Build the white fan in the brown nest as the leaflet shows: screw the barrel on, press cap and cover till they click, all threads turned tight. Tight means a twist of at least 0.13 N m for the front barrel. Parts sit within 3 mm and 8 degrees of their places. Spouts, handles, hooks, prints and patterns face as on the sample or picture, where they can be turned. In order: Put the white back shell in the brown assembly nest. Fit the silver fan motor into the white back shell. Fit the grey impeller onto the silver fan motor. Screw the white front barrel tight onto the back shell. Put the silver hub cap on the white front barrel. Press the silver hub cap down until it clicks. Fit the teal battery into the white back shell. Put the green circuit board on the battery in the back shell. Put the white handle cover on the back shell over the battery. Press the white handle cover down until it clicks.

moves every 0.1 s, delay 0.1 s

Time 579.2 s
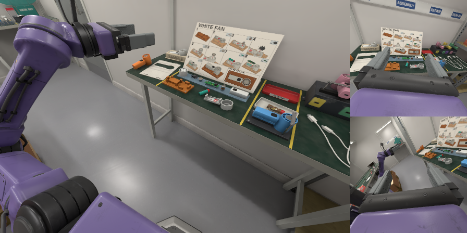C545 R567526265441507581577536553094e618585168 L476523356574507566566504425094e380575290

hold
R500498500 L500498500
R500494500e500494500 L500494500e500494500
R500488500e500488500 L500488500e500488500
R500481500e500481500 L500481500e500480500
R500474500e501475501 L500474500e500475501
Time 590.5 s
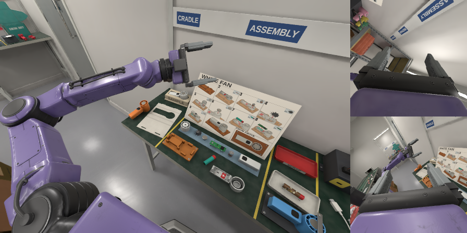C545 R567526265441507581577536553094e618585168 L533546353598489517480441578094e403566317

L545628522391485497500e542529527
L538633506393482501500e539533522
L531624489397480504500e537535517
L523608472403479507500e535532513
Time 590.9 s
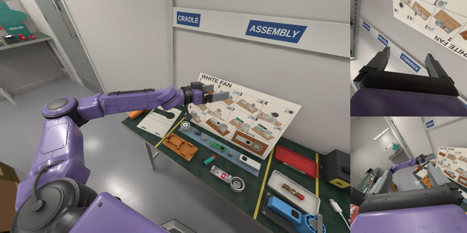C545 R567526265441507581577536553094e618585167 L548586361593516532465554577094e416576325

L518595455408480510500e532532509
L513583439413482513500e530531506
L510569428419485515500e526533502
L506554421425489517500e524531500
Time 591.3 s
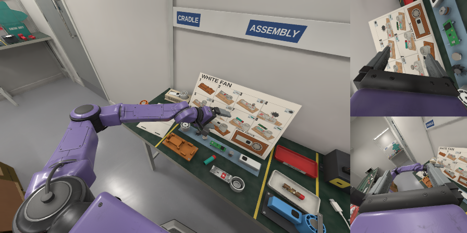C545 R567526265441507581577536553094e618585168 L554617347584553514449585484094e426586328

L503539420433493517500e521529498
L500524424441496517500e519525497
L498513432450498515500e516522496
L497505443458499513500e513519496
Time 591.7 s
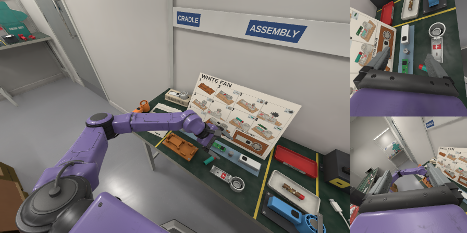C545 R567526265441507581577536553094e618585168 L555630321572564474441538429094e433595327

L497500455468500511500e510514497
L497498468477501508500e507511497
L498497482487501505500
L499499492
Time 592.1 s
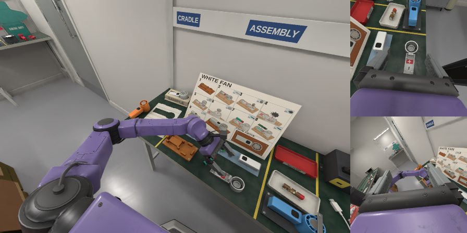C545 R567526265441507581577536553094e618585168 L555631306565559452439503421094e435600326

L500500498498500500500
hold
hold
hold
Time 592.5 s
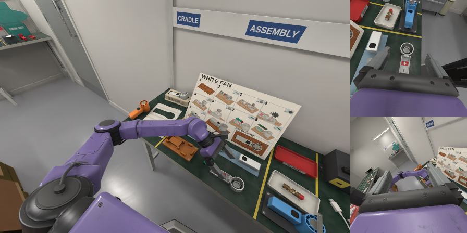C545 R567526265441507581577536553094e618585168 L555631305565557450438500421094e435600326

L499502500
L499506501500500500460
L497514502
L496522503
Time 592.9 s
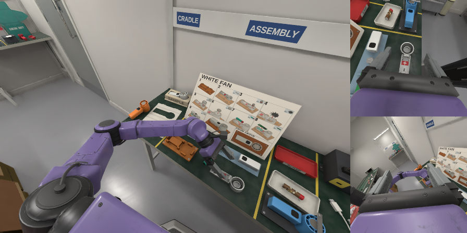C545 R567526265441507581577536553094e618585168 L554632306565557450438500421057e435601326

L495527504
L495527504501500500500
L496522503
L497514502
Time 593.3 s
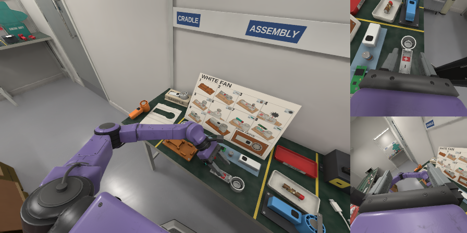C545 R567526265441507581577536553094e618585168 L553641307565557450438500421054e434604324

L498507501
hold
hold
hold
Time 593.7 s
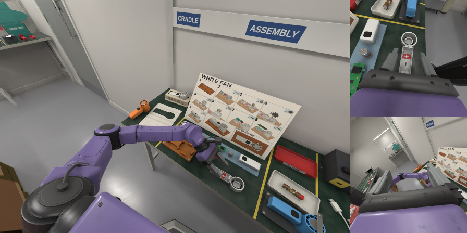C545 R567526265441507581577536553094e618585168 L552643307565558450438501421054e434604324

L500500500
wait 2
L502508499
L504516498
L505522496
L505521496
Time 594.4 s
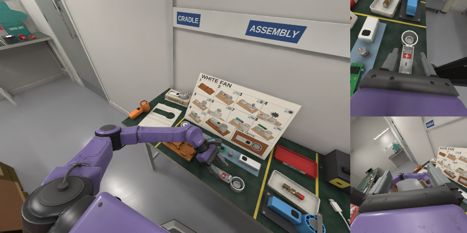C545 R567526265441507581577536553094e618585168 L553647306565558450438501421054e435606323

L504517497
L503513498
L502508498
L501504499500500500480
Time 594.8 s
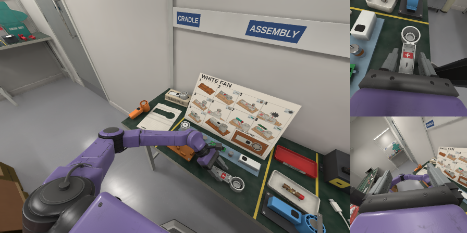C545 R567526265441507581577536553094e618585168 L554652305565558450438501421054e436608322

hold
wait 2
L500499500
L499495501
L497489502
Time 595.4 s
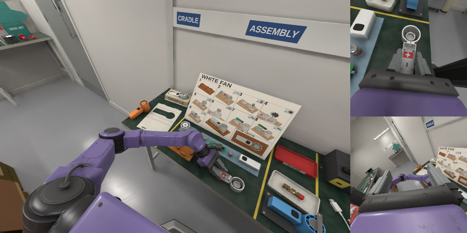C545 R567526265441507581577536553094e618585168 L555652305565558450438501421036e437608322

L489480509
L479473517501500501500
L463474531501500502500
L450479542502499503500
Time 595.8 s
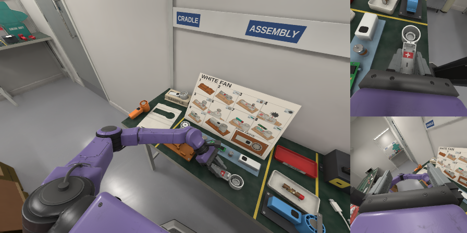C545 R567526265441507581577536553094e618585168 L550645309564558450438501421036e431603324

L440487549502499504500
L436491553503500504500
L434493554503500504500
L435494554503500504500e466483490
